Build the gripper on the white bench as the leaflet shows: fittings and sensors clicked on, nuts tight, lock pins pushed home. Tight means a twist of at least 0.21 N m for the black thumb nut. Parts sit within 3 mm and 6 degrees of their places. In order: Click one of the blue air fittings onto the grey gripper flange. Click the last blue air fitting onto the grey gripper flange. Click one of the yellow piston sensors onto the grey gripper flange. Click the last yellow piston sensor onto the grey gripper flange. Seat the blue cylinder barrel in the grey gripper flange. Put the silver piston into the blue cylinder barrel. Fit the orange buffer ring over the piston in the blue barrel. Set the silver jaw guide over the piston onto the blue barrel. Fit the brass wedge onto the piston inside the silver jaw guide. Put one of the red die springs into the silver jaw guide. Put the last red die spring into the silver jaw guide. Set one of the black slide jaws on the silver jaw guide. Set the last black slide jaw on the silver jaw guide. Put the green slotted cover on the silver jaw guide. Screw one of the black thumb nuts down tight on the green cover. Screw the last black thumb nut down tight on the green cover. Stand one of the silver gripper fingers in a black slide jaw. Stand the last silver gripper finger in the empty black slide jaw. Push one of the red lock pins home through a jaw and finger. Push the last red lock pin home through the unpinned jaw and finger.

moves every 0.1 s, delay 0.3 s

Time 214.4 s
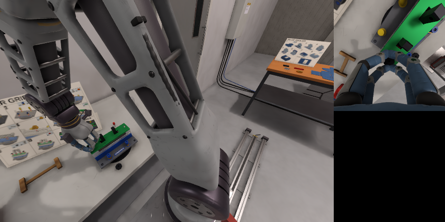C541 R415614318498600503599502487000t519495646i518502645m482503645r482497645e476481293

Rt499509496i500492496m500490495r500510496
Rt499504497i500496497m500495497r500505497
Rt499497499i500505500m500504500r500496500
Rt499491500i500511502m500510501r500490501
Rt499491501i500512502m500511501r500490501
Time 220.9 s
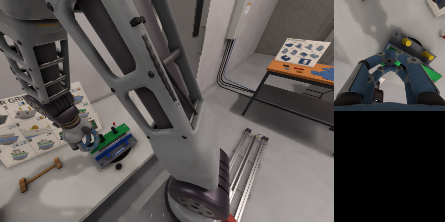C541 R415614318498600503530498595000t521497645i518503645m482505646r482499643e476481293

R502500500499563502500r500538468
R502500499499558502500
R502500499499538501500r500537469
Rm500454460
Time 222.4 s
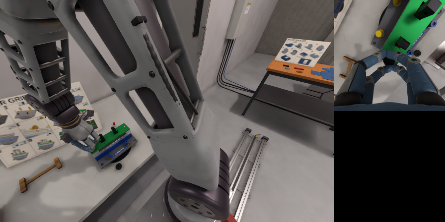C541 R415614318498600503598503482000t520487647i518500642m482510646r482499642e476481293

R500495500i500499500m500499500r500499501
R500490500500496499500t500501500i500494499r500506499
R500491500500478499500r500508498
R500497500501459499500i500496499
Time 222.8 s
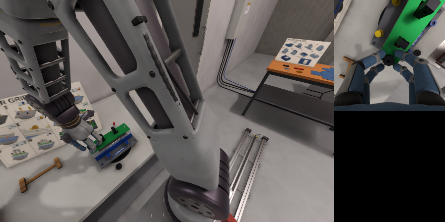C541 R415614318498600503598503481020t519485647i518521648m482516647r482478648e476481293

R500500500501449499500t500501500m500499500r500504499
R500501500501446498500
R500500500501446498500i500499500
R500500500501446498500
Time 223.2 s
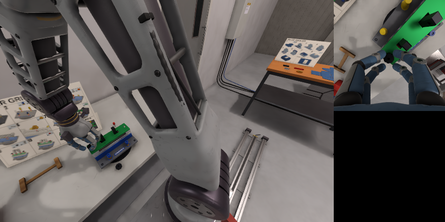C541 R415611318498600503599502511014t518485647i518516647m482515647r482484647e478480293

R500500500501446498500
R500500500501446499500
R500500500501446499500
R500501500501450499500t500502500i500498500m500497500r500502500
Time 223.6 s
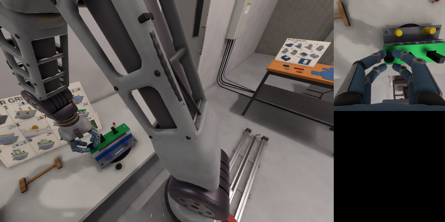C541 R415611318498600503563499578012t518486647i518514647m482514647r482486647e478480293

R500506500501468499500t500505500i500495500m500494500r500505500
R500509500t500505500
R500508500500498500500t500505500i500495500m500494500r500505500
R501503500500503500500t500505500i500495500m500494500r500505500
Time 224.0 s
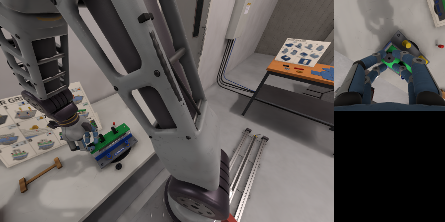C541 R415612318498600503492497600011t518486647i518514647m482514647r482486647e478480293

R501500500499522500500t500505500i500494500r500505500
R500500500499542501500t500508497i500489495m500489495r500510496
R501501500499552501500t500521488i500470482m500470481r500529483
R502501500499554502500t500532477i500459467m500455464r500541467
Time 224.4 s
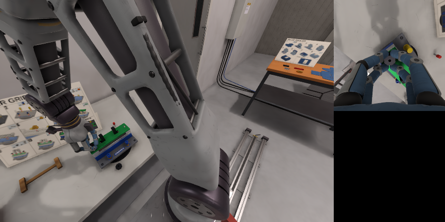C541 R415614318498600503483497598002t519492647i518510647m482507647r482492647e476481293

R502500500499555502500t499535474i500457463m500453459r500544462
R501499499499556502500r500542463
R501499499498556501500t499533476i500460465r500540465
R501499499498555501500i500462467r500539466
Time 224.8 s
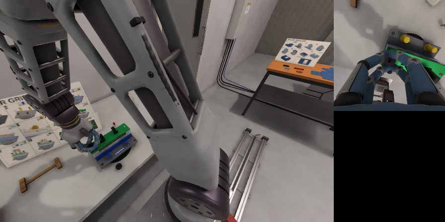C541 R415614318498600503546498589000t519495646i518504645m482506647r482497645e476481294

R501499499499556501500m500453460
R501499499499553502500t498535475
R501500499499535501500m500451459
R501502499500515500500m500451458
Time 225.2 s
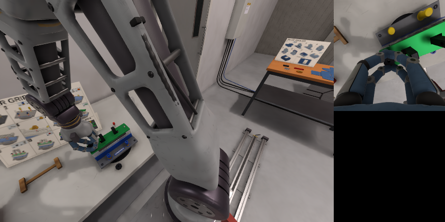C541 R415614319498600503595501531000t520494646i518500643m482506647r482500644e476481294

R501502499500505500500t499537474r500536468
Rm500449457
Rt499537474i500465469r500535468
Rt499529482i500474481m500459471r500525480
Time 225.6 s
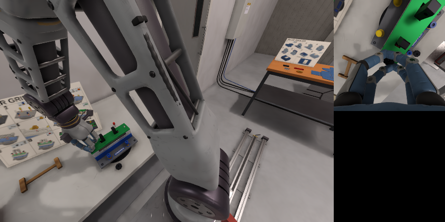C541 R415614318498600504599502484000t519491647i518498642m482510648r482503643e476481293

Rt499511493i500496496m500482489r500503496
Rt499497499i500514504m500502498r500485504
Rt499496499i500518504m500504498r500482504
R500501500t499498500i500522507r500479506
Ri500525508r500476507
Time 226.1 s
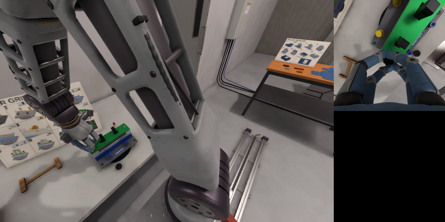C541 R415614318498600504599503483000t519489647i518497642m482511648r482502642e476481293

Ri500528510r500473508
R499498500i500532510m500499500r500470508
R499487500i500535511r500467509
R499475500500499501500i500531508m500501500r500465508
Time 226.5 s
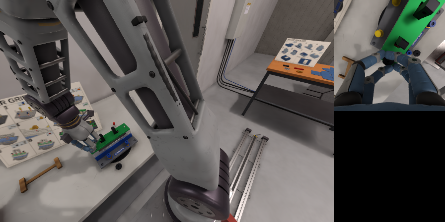C541 R416614318498600503598502483000t518485647i518498639m482515647r482501641e476481293

R503472499500488499500t500496500i500502499m500504500r500486502
R506476497500474499500i500490497r500506498
R510488496500459498500t500497500i500488497r500513498
R513499495500449498500r500511498
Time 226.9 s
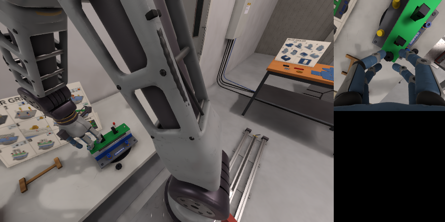C541 R416607318498600503599503485029t518486647i518531650m482515647r482470649e480480292

R513506495500444498500i500496499r500506499
R513506495501443498500r500503499
R513508495501443498500
R513509494500443498500
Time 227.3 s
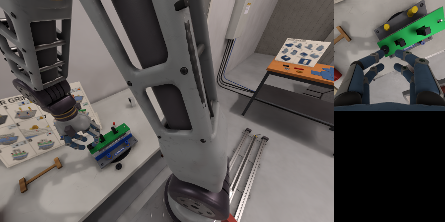C541 R420603316499600502589500545021t518482647i518520647m482518647r482480647e486477290

R513510495500443499500
R513511495500443499500
R513512495500443499500
R513514495500442498500
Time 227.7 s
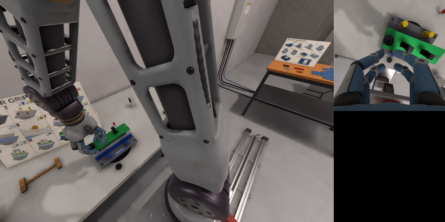C541 R425607314499600502528498596020t518482647i518518646m482518647r482482647e487476289

R513515495500442499500
R513515494500443499500
R513515494500443499500
R513515495500443499500
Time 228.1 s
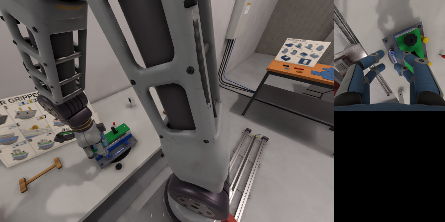C541 R431612312500600501448499585020t518482647i518518646m482518647r482482647e488476289

R513516495499443499500
R513516495499443499500
R512518495500444499500
R512520495500448500500
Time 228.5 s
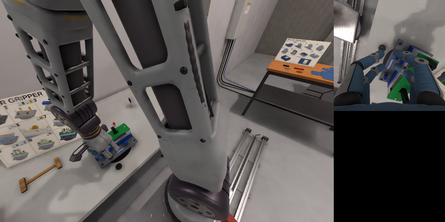C541 R437619310500600501402500520020t518482647i518518646m482518647r482482647e486477290

R508525497500464500500
R504526499500482500500
R501518499500493499500
hold
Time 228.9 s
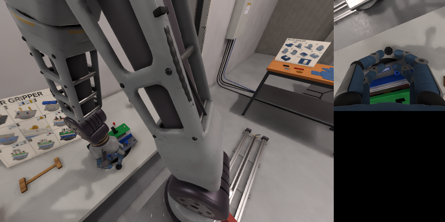C541 R442627308500600500416500446020t518482647i518518646m482518647r482482647e482479292

R500500500
hold
hold
hold
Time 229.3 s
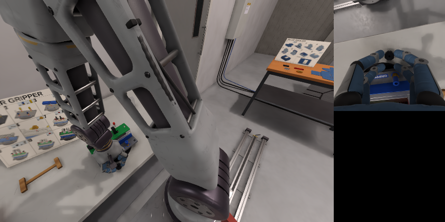C541 R442633308501600500421501438020t518482647i518518646m482518647r482482647e475482294

R500510500500501501500
R501519500
R501519501
R500512500
R500506500
R500502500
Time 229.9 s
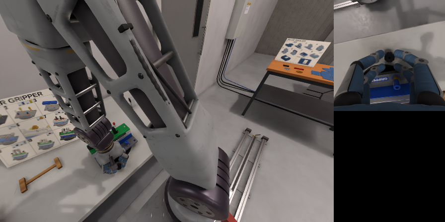C541 R442636308500600500421500439020t518482647i518518646m482518647r482482647e471484296

hold
Rt500503500i500499500m500498500r500502500
Rt500506500i500495500m500495500r500505500
Rm500495500
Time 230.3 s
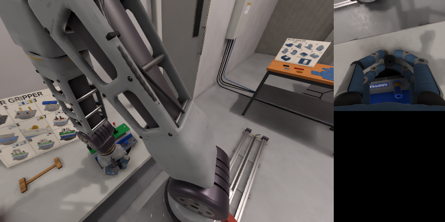C541 R442640308500600500421500439020t518482647i518518646m482518647r482482647e468486298

Rt500506500i500495500m500495500r500505500
Rt500506500i500495500m500495500r500505500
Rt500506500i500495500m500495500r500505500
Rt500506500i500495500m500494500r500505500
Ri500495500m500494500r500505500
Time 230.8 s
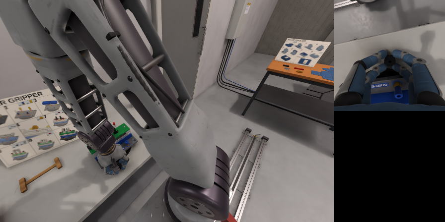C541 R442640308500600500421500439010t518488647i518514646m482514647r482486647e468486298

Ri500495500m500494500r500505500
Rt500503499i500497499m500496499r500503499
Rt500507497i500492497m500491496r500508497
Ri500491496m500490495r500509496
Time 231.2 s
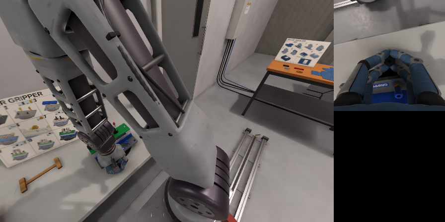C541 R442640308500600500421500439000t518494647i518509647m482509647r482491647e468486298

Rt500508496i500490496m500490495r500510496
Rm500490495
Ri500489495
Rt500508496m500489495r500510495
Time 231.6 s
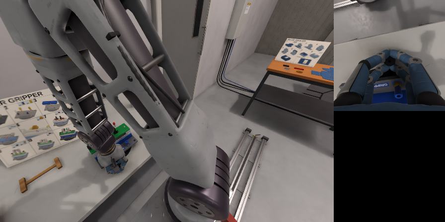C541 R442640308500600500421500439000t519495647i518508647m482506647r482494647e468486298

hold
R500498500i500491496r500511495
R500487501500499500500m500488495
R500474502500497500500
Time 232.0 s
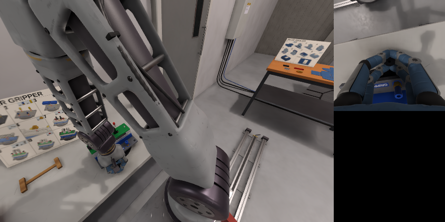C541 R442640308500600500421500439000t519498646i518505646m482506647r482494647e468486298

R500461509500491500500t499506497m500488494
R500455517500483500500
R501455527500472500500i500490495m500491495r500510495
R500460535500463499500t499506497m500490495r500511495
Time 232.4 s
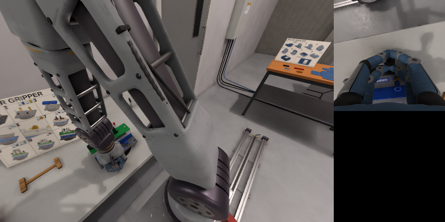C541 R442634308500600500422500437000t520498645i518504646m482503646r482496646e473483296

R500462539500459499500i500489495
R500463539500458500500t499507497
R501466541500457500500
R501473543500455500500t499506497i500490495m500491496r500510495
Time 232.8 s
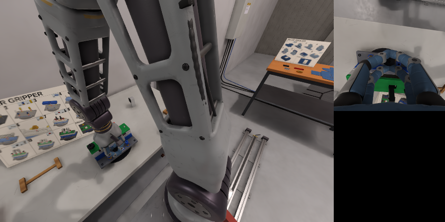C541 R442617318500600500450500413000t520499645i518504646m482503645r482496646e490476292

R501490544500454500500t499504498i500492496m500493497r500508496
R500508541500456500500
R499520529501469499500t499505498i500491496m500491496r500509496
R500522515501483500500t499505497
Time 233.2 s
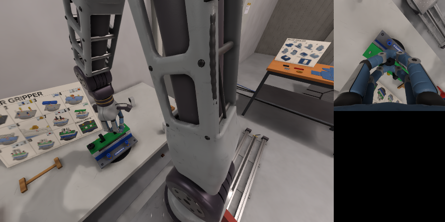C541 R442602336500600499510499400000t520499646i518505646m482503645r482496646e497475294

R500516505501493500500m500492496
R500508502i500492496m500493496r500508496
hold
Ri500491495m500491495r500510495
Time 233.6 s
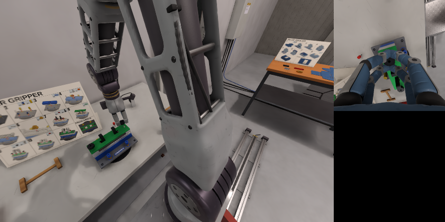C541 R442608348500600499553499415000t520499646i518505646m482503646r482496646e491478303

hold
hold
Ri500490496
Rt499506497r500510495
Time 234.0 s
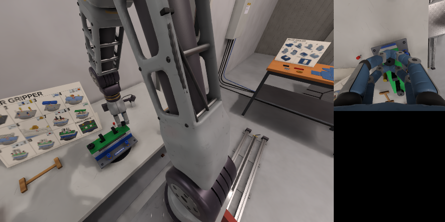C541 R442610348500600499555499416000t520499645i518504645m482503645r482496646e490479304

hold
Rt499505498i500492496m500492497r500509496
R500501500
R500503500501500500500m500492496
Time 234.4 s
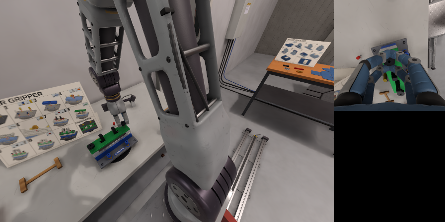C541 R442610348500600499554499416000t520498645i518504646m482503645r482496646e490479304

R501505500501500501500t499504498i500493497m500494497r500507497
R501505500501500501500t499503498i500494497
R500505500t499504498i500493497
R500505500m500493496r500508496
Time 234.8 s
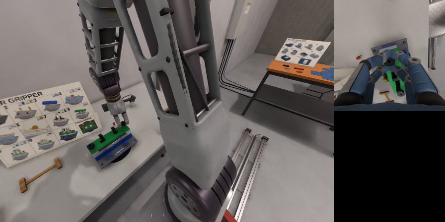C541 R442611348500600500554500416000t520499646i518504646m482503646r482496646e489479304

R500505500i500492496m500492496
R500504500r500509496
Rt499505498
Ri500491496m500491496r500510496
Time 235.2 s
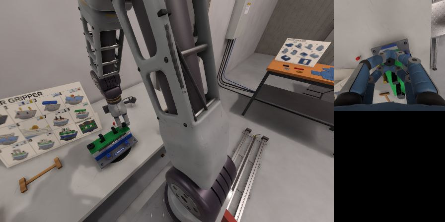C541 R442613348500600501554501416000t520499645i518504646m482503646r482495646e489479305

Rt499506497i500489495m500490495r500511495
hold
Ri500490495r500510495
Ri500489495m500490495r500511495
hold
R500500500500504500500
R500501500500523500500
R500501500500544500500
R500501500500556501500
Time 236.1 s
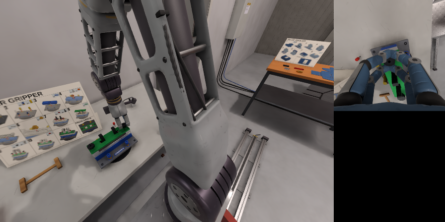C541 R442614349500600501554501416000t520499645i518505645m482503645r482496646e488480305

R500501500500558501500
R500500500499558501500
R500501500499558500500
R500501500499558500500
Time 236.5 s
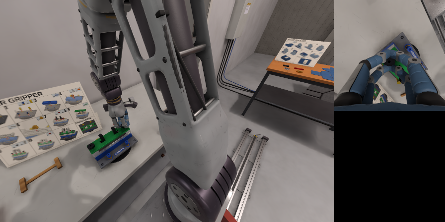C541 R443614349500600501505501400000t520498646i518504645m482503645r482496646e488480305

R500500500500558501500
R500501500500558501500
R500501500500558501500
R500500500499558501500
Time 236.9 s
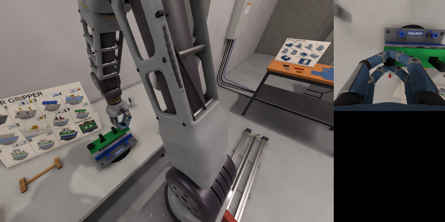C541 R442614349500600500429500429000t520498646i518504645m482503645r482496646e488480306

R500500500500558501500
R500501500500558500500
R500501500500558500500
R500500499499558501500
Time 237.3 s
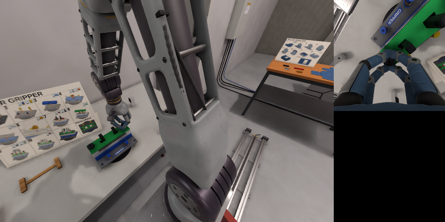C541 R442614349499600501400499505000t520498646i518504645m482503645r482496646e488480305

R500500499500558501500
R500500500500558501500
R500500500500558501500i500490495r500510495
R499500500499558501500
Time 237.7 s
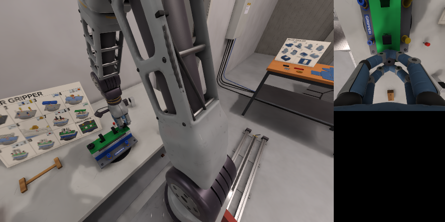C541 R442614349500600501437499577000t520498646i518504645m482503645r482497646e488480305

R499500500499558500500
R499500500500558500500
R499500500500558501500i500489495
R500500500500558501500
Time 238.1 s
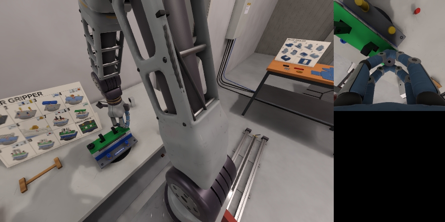C541 R443614349499600501515500599000t520498646i518504645m482503645r482497645e488480306

R500500500500558501500
R499500500500558500500i500490495
R499500500500558500500
R499500500500558501500
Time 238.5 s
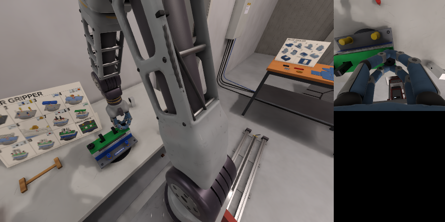C541 R443614349500600500583500555000t520498646i518504645m482503645r482497645e488480306

R500500500500555501500
R500500500500535500500
R500500500500514500500i500489495
hold
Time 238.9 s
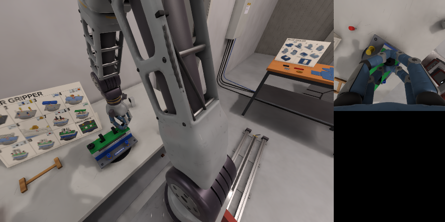C541 R442614349500600501597501475000t520498646i518504645m482503645r482497645e488480305

Rt499505498i500493497m500493497r500506497
Rt499504498i500494497
Rt499501498i500497498m500497498r500502498
Rt499494500i500504500m500505500r500495500
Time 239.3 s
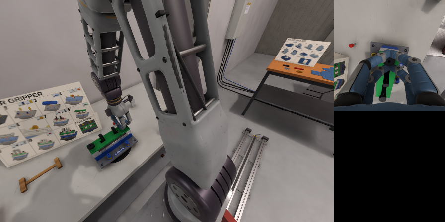C541 R443614349500600501584501446000t520498646i518504646m482503646r482497645e488480305

Rt499489501i500509501m500510501r500490501
Rt499488501i500510501m500511501r500490501
Rt499490501i500510502m500510502r500490502
Rt499497501m500504501r500496501
Ri500502500m500501500r500499500
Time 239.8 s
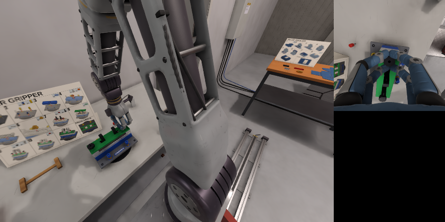C541 R443614349500600501584501446002t519491646i518508646m482509646r482491646e488480305

R500499500t500502500i500499500m500499500r500501500
R500494500
R500489500500496500500
R500491500500475500500
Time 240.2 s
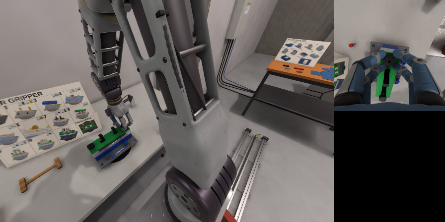C541 R443614349500600501584501446014t518485647i518515647m482515647r482485647e488480305

R500497500500452499500
R500500500500440499500
R500500500500438499500
R500500500500438500500
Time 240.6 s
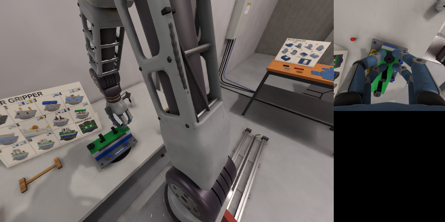C541 R443611349499600501595501468012t518486647i518514647m482514647r482486647e490479304

R500500500500438500500
R500500500500438500500
R500500500501438499500
R500500500501438499500
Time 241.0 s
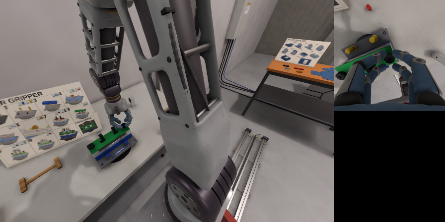C541 R442611349500600500585500553012t518486647i518514647m482514647r482486647e490479304

R500500500500437500500
R500500500500437500500
R500500500500438499500
R500500500500438499500
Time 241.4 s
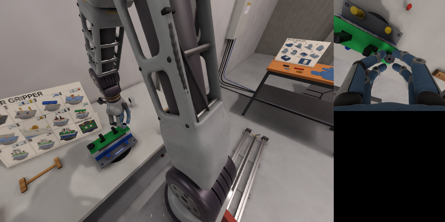C541 R442611349500600501511499599012t518486647i518514647m482514647r482486647e490479304

R500500500500438499500
R500500500500438500500
R500500500500438500500
R500500500501438500500
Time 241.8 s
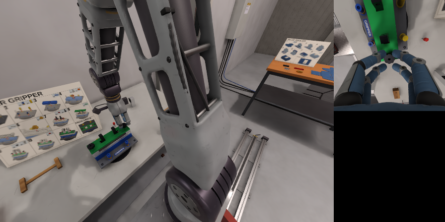C541 R442611349500600500429500571012t518486647i518514647m482514647r482486647e490479304

R500500500501437499500
R500500500500437499500
R500500500500438499500
R500500500500438500500
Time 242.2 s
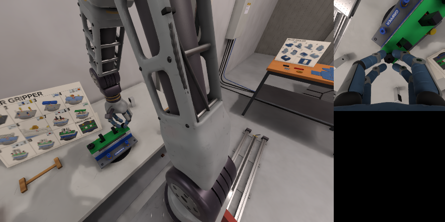C541 R442611349499600501401499489012t518486647i518514647m482514647r482486647e490479304

R500500500501438500500
R500500500501438499500
R500500500501438499500
R500500500500438499500
